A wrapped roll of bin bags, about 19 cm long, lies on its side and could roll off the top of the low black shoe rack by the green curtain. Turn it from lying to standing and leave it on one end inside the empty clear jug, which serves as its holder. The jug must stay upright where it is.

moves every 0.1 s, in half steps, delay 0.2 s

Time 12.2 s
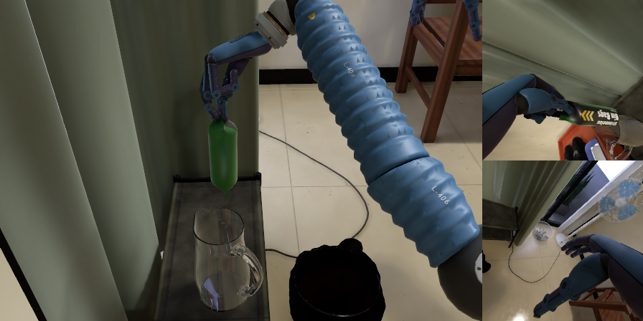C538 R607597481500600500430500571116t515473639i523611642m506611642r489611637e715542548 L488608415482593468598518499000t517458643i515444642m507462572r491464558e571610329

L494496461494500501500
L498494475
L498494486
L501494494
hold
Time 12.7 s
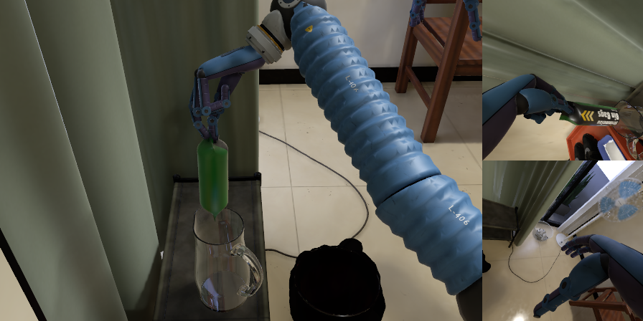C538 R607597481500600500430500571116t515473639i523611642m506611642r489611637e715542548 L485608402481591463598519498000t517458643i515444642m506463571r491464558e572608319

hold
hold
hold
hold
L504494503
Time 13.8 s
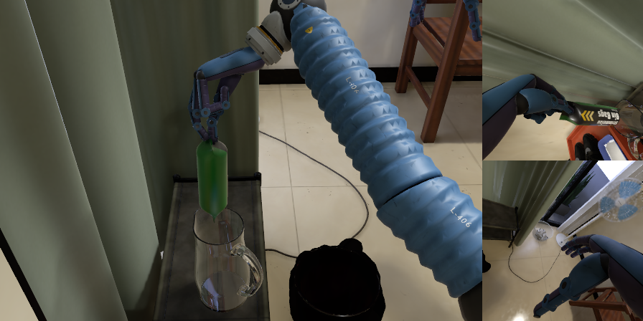C538 R607597481500600500430500571116t515473639i523611642m506611642r489611637e715542548 L485608401481591463598519498000t517458643i515444642m506463570r491464558e572608318

L504500503498500498500
L503508505
L505516507496500497500
L505530509497500495500
L503542507
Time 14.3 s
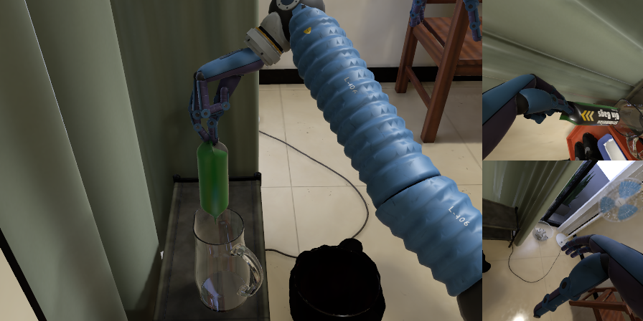C538 R607597481500600500430500571116t515473639i523611642m506611642r489611637e715542548 L485609402482591462598518498000t516458643i515444642m506463570r491464558e572608319

L503554505
L504562503
L504570501e515526496
L502578500500500500500e515526496
L502580500e516528498
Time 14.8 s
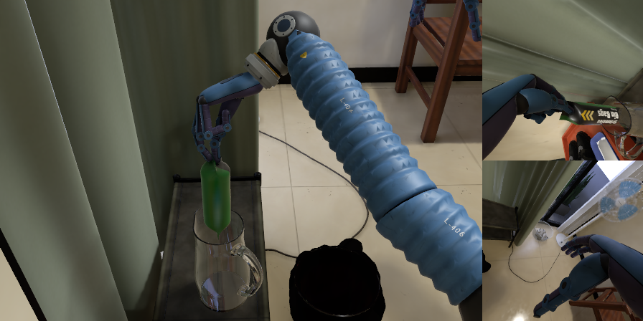C538 R607597481500600500430500571116t515473639i523611642m506611642r489611637e715542548 L485621403485591461599516498000t517458643i515444642m506463570r491464558e574613320

L502582500e518532501
L502580500e518532503
L502578498e516532504
L502570498e515528506
L504560501e513524508
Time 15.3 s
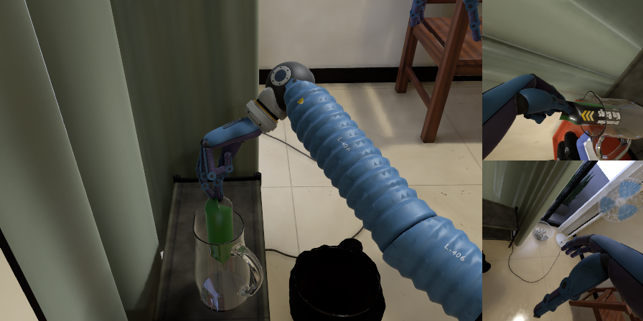C538 R607597481500600500430500571116t515473639i523611642m506611642r489611637e715542548 L485643404485591461599516498000t516458643i515444642m506463570r491464558e579620318

L504546501
L504538501
L502526500
L502516500
L500506498
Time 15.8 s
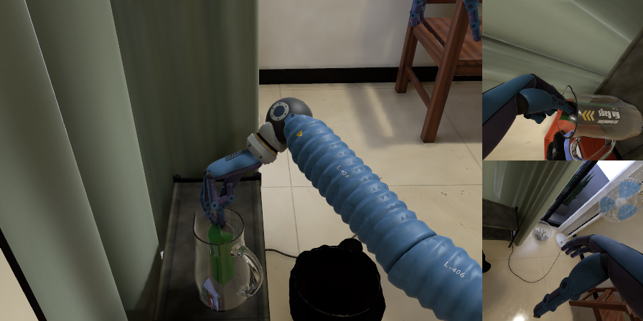C538 R607597481500600500430500571116t515473639i523611642m506611642r489611637e715542548 L485661403485591461599516498000t516458643i515444642m506463570r491464558e582625318

L500502500
hold
hold
Lt498490498i502514494m500500497
hold
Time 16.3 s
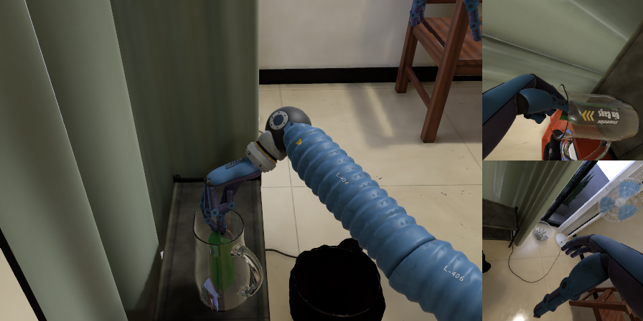C538 R607597481500600500430500571116t515473639i523611642m506611642r489611637e715542548 L485665403485591461599516498000t516458643i515444642m506463570r491464558e583627318

hold
hold
L502494498t498492499i501510496
Lt499497500i500504499m500500499
L502494500t500501500i500499500m500501500
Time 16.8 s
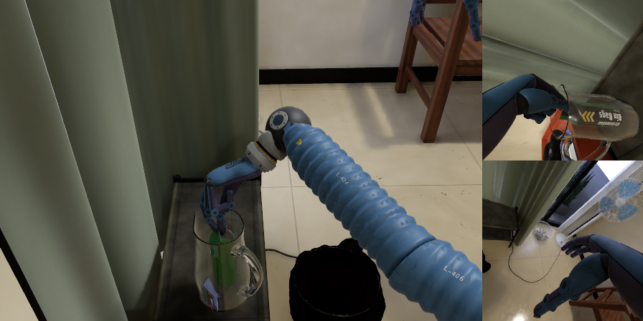C538 R607597481500600500430500571116t515473639i523611642m506611642r489611637e715542548 L485665403485591461599516498000t516458643i516445642m506463570r491464558e583626318

Lm500500499
Lt500501500i500499499m500500499
Lt499501500
Lt499503501i500497500
Lt498511501i500494500m500500502r500502504
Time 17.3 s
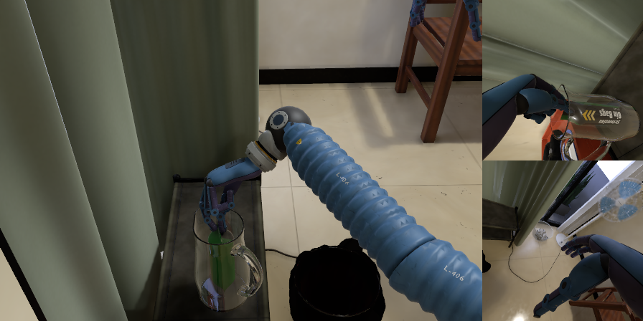C538 R607597481500600500430500571116t515473639i523611642m506611642r489611637e715542548 L485665403485591461599516498000t517460643i515442642m506463570r491464558e583626318

Lt499514501i500494500m501503504r500502506
Lt499513501i500497500m501500505r500502506
Lm501500503r500501507
Lt498504500i500502500m500500503r500502506
Lm500500503r500502505
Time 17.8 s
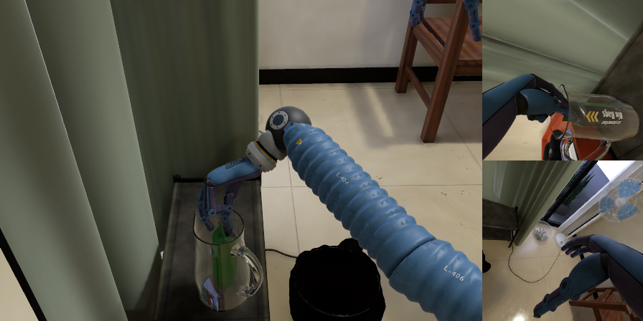C538 R607597481500600500430500571116t515473639i523611642m506611642r489611637e715542548 L485665403485591461599516498007t517473645i515436642m506465574r491467564e583626318

L502490500i500503500
L502482500i500503500m500500503
L502472498m500500504
L502462498t499501499
L507450497502500498500m500499504
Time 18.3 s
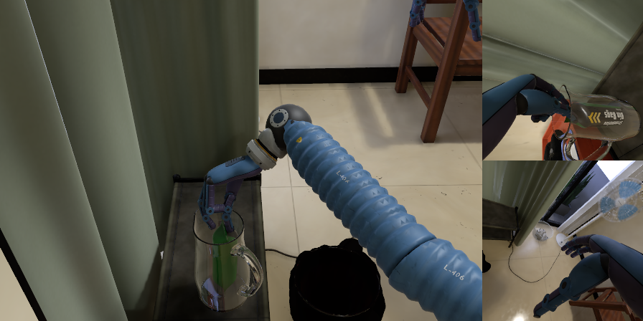C538 R607597481500600500430500571116t515473639i523611642m506611642r489611637e715542548 L485664404485591461599516498007t517475645i515439642m506466576r491469570e583626318

L515438496507500497500e491484491
L526430492513500496500m500499503e495482477
L536426487517500494500e501484468
L545422480522500491500e506486460
L551422481524500489500e508488459
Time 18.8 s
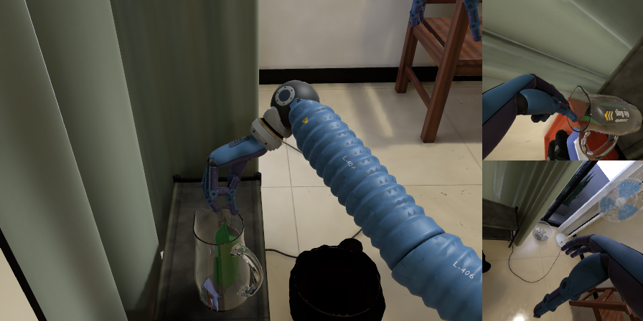C538 R607597481500600500430500571116t515473639i523611642m506611642r489611637e715542548 L489650402487593466599514499005t517473644i515440642m506466579r491469570e581622314

L547430481522498489500m500500502e508490463
L541440486520498491500
L530456488515500494500
L519472493509500495500
L510484498t499503499
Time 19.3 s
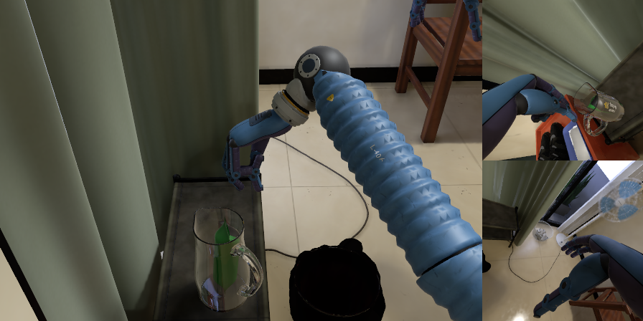C538 R607597481500600500430500571116t515473639i523611642m506611642r489611637e715542548 L500633399494599485600506501005t517473644i515440642m506466580r491469570e583619303

Lm500500502
hold
hold
Lm500499502
hold
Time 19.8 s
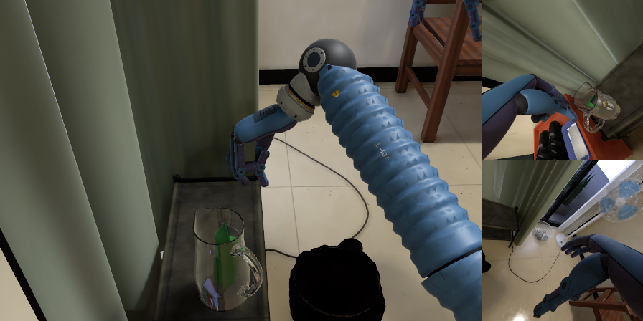C538 R607597481500600500430500571116t515473639i523611642m506611642r489611637e715542548 L502631399495599487600505501005t517473644i515440642m506466580r491469570e583618301

L502496500
hold
hold
hold
hold
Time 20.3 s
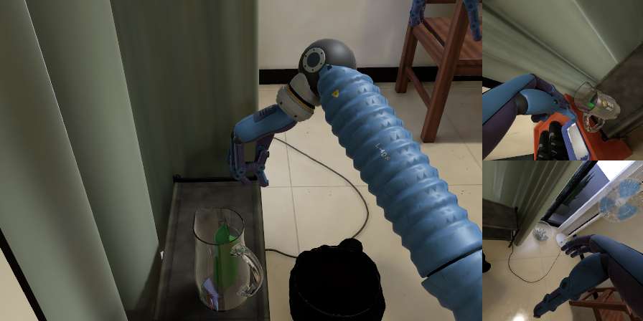C538 R607597481500600500430500571116t515473639i523611642m506611642r489611637e715542548 L502631399496599487600505501005t517473644i515440642m506465581r491469570e583618301

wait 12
Lm500500501
done
